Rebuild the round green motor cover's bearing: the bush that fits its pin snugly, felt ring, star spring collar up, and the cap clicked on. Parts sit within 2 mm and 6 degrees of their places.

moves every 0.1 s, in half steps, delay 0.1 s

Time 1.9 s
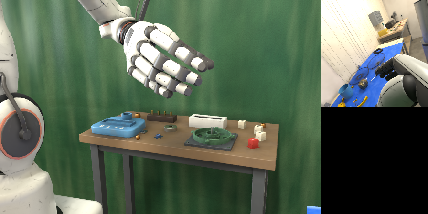C514 R519515390585546475474496404136t521485675i530648677m506649678r482650673l460647646e435444354

hold
Ri499500500m500497500
Ri497500500m500473498r500485502l500497502
Ri494500500m501438479r501441491l502469509
Ri493500499m502424446r502417458l509424494
Rm503446440r503431425l510415454
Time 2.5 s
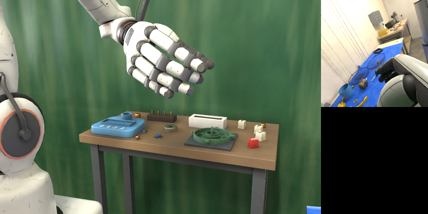C514 R519515390585546475474496404126t521485675i527648677m506615673r482625674l461637651e435444354

Rm502478458r502470436l506447436
Rm501496484l501487453
Rm500499491r501500492l500501479
Ri500501500m500500494r501500497l501501493
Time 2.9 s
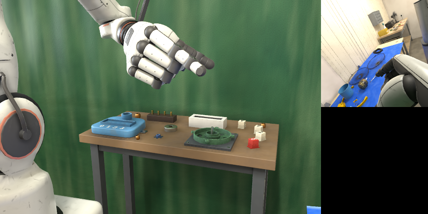C514 R519515390585546475474496404097t521484675i522643678m509562612r485557597l469554593e435444354

R501502502500498500500t500506501i500496500l501501495
R503504505499494503500t500511501i500490500
R506510513498488505500t500513501i500488500
R509514520497482508500t500513500i500489500
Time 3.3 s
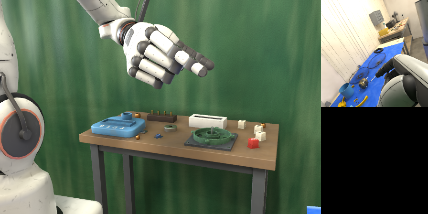C514 R519516391585546476476495403088t522491676i522637678m509562606r486557594l470556585e435444354

R511520528495474509500t500512500i500488500
R513524534494468511500t500512500i500488500
R515528537493466514500t500513500i500489500
R516528539494466516500t500512500i500488494
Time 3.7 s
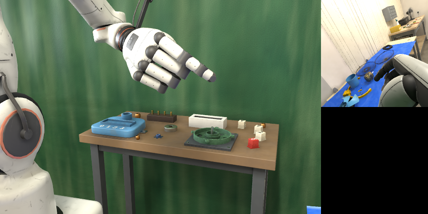C514 R522521399585552492497490401061t522509677i522620678m509562606r486557594l470556585e434444352

R516528539494466516500t500510499i500488488
R518526538493464514500t500509494i501488481
R518526538493464514500t500510486i501490485
R518526538493464514500t501508483i501496491
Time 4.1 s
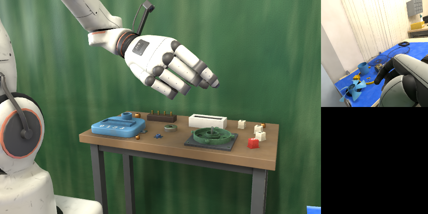C514 R525527407580560507519486403040t522522675i522604665m509562606r486557594l470556585e433444351

R518526540494464516500t500503491i501497497
R518528540494464516500t501505491i500497499
R518526540495464513500
R518526538495464513500
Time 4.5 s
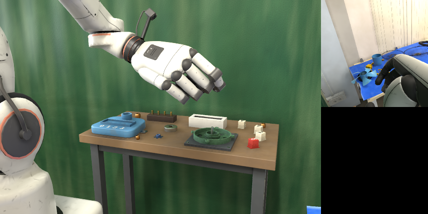C514 R528534417569569523545485412028t523530659i524598656m509562606r486557594l470556585e432445348

R518526540493464514500t500503499
R520526539493466514500
R521526541493466514500t500502500
R521526541493464514500t501502500
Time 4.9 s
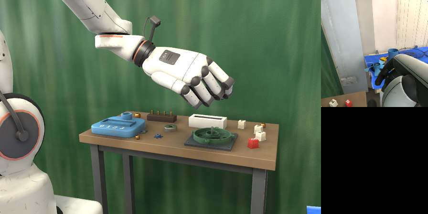C514 R531541426554577535567487427023t523535655i524597656m509562606r486557594l470556585e431445347

R521526541495464513500
R521526541495466513500
R519524537494468511500
R520520533496472511500
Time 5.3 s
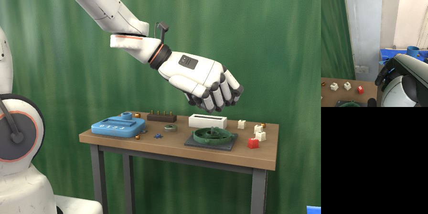C514 R535548436535583543585492447021t524537655i524597656m509562606r486557594l470556585e432445350

R513514523497480508500
R509508516497486503500
R506504508
R503500501500498500500
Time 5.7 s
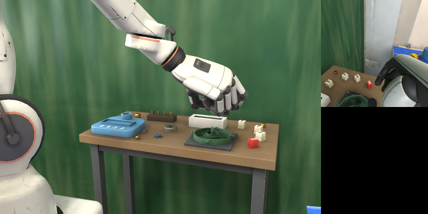C514 R537552442522586545593496462021t524537655i524597656m509562606r486557594l470556585e435444354

hold
R499498498
hold
R502500504498498501500
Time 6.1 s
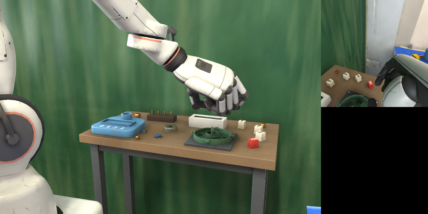C514 R537552442522586545593496463021t524537655i524597656m509562606r486557594l470556585e435444354

R508502507496496502500
R518504516494492501500
R529508524490484498500
R540512534486478498500
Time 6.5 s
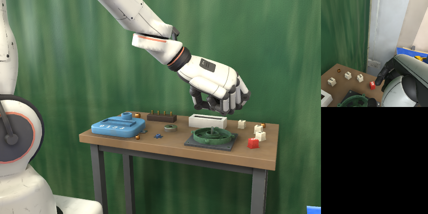C514 R540553445519588543595495468021t524537655i524597656m509562606r486557594l470556585e437445357

R548512542482476499500
R553514548482474499500
R553514548481472498500
R553514548481472498500
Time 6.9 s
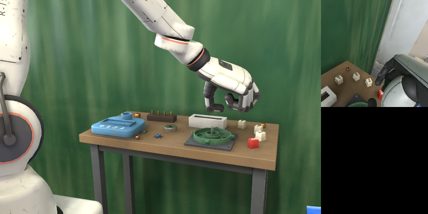C514 R550557454512593534599492488021t524537655i524597656m509562606r486557594l470556585e447446366

R554512550481472498500
R554512550481472498500
R554512550481470498500
R551514549481470498500
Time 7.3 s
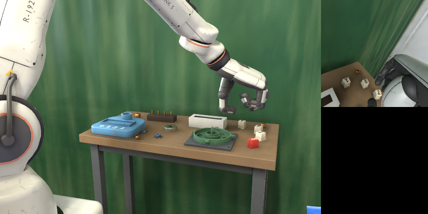C514 R561560464506598521599492511021t524537655i524597656m509562606r486557594l470556585e458451377

R552514551481472498500
R555516552481472498500
R558522555483472497500
R554530550488478497500
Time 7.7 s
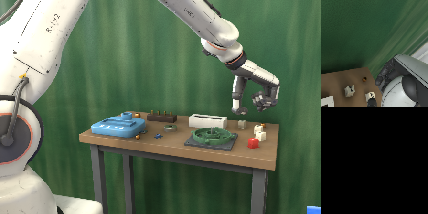C514 R573565475503600507594495533021t524537655i524597656m509562606r486557594l470556585e470460388

R545534541492488497500
R533528529498494496500
R519520518
R508510507
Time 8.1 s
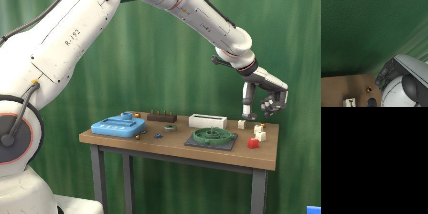C514 R582572483503600501591497542021t524537655i524597656m509562606r486557594l470556585e480471397

hold
R500498500
hold
R499498498500500500500
hold
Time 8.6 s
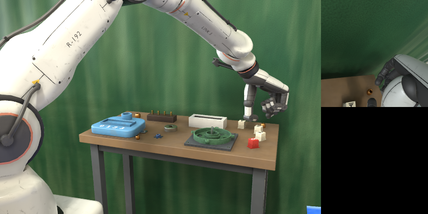C514 R582573484504600502591496542021t524537655i524597656m509562606r486557594l470556585e482472398

hold
R498500501
R501504502
R502506504
